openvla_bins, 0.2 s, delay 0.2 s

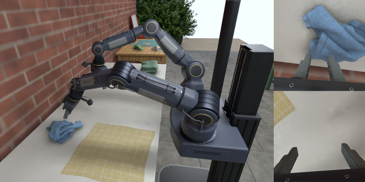R -230 -42 1095, -6 88 47, -71 -37 60, 90. L -393 133 1006, -46 75 48, -13 48 -87, 34. Base. Camera 1457, -3 -89 -46

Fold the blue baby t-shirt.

128 128 128 128 128 128 208 128 129 128 128 128 128 78 128 128 128
